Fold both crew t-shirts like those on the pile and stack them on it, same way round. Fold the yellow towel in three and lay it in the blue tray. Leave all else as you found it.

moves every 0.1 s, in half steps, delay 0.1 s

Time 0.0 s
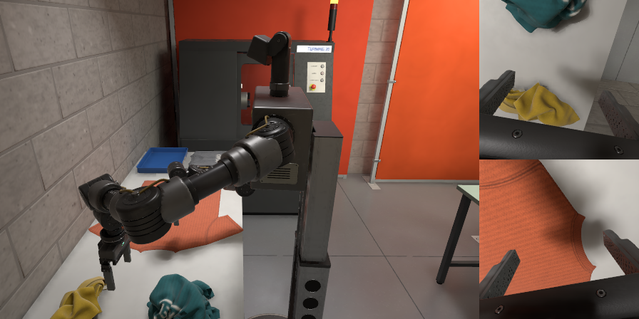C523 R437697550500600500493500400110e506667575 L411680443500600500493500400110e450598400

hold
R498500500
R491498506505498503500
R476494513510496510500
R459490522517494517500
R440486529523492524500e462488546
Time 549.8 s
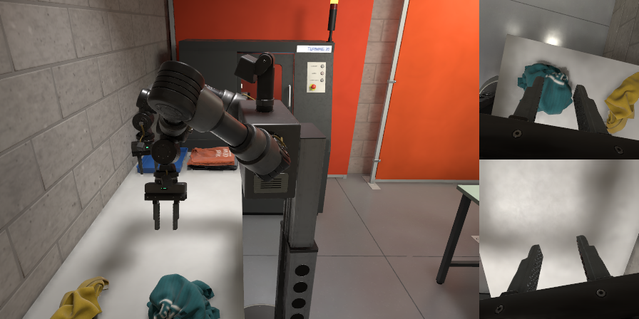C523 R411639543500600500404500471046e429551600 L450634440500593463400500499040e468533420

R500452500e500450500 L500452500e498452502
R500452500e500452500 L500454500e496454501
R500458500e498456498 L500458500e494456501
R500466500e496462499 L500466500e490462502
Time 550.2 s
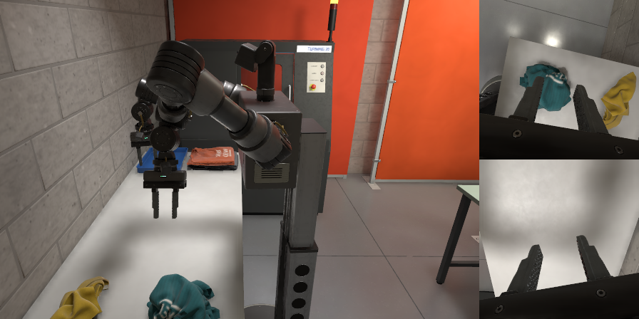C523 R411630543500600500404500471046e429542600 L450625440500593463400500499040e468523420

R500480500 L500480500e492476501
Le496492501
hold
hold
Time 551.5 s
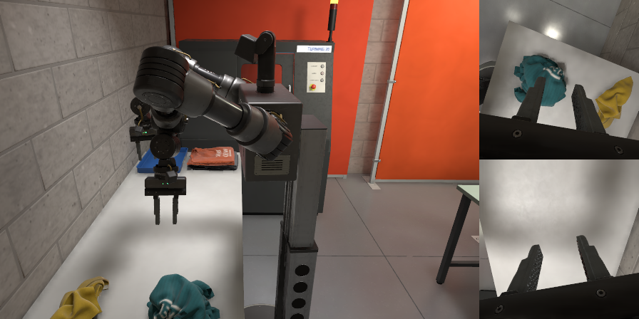C523 R411625543500600500404500471046e428537599 L450633441500595469402494483036e460529417

L508590509515468514500
L508588509512468512500e480594467
L509586506512466512500e487596466
L516586507512464510500e493604465
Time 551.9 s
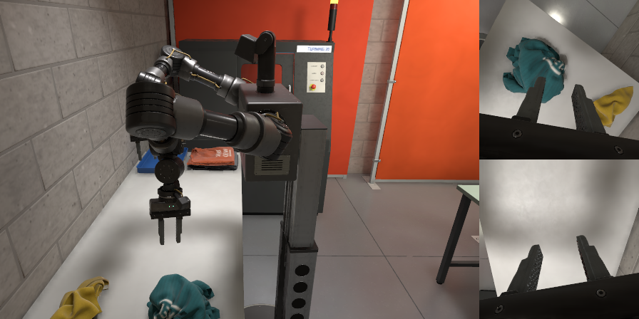C523 R411625543500600500404500471046e428537599 L451651442498597477408489462036e455545411

L523586506512462508500e501604463
L532584506511462506500e506602468
L538584505511462506500e516602466
L542584506512462508500e522596467
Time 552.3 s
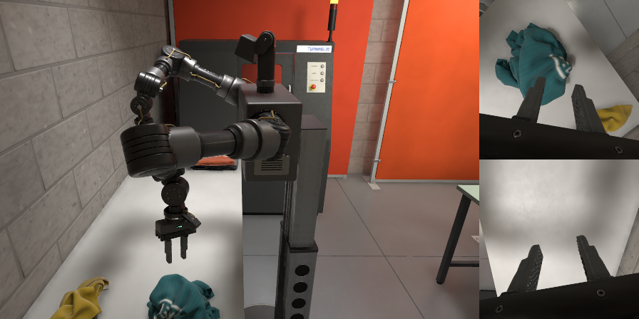C523 R411625543500600500404500471046e428537599 L455668443497599484421488440036e454565405

L546582508512462508500e532598465
L546578508511462506500e543598468
L549576509511462504500e551600468
L553574510511462502500e554592472
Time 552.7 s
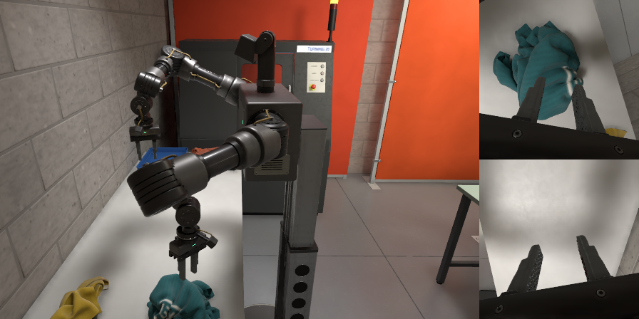C523 R411625543500600500404500471046e428537599 L464684445496599490439490421036e460584399

L557572514508460500500e543580482
L562570515508460499500
L560570517508460499500
L554570516508460499500
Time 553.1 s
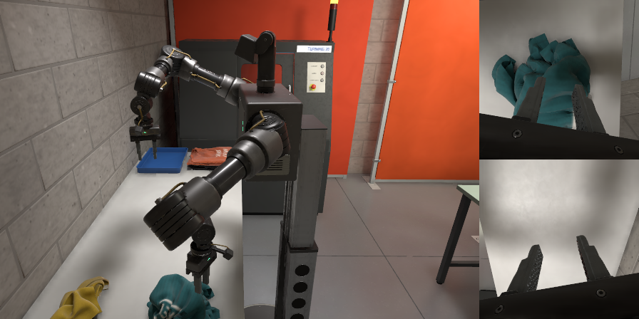C523 R411625543500600500404500471046e428537599 L474698447498600495462495408036e468600395

L543574514508462499500
L531574513506468499500
L522572510504476499500
L512560510502482500500
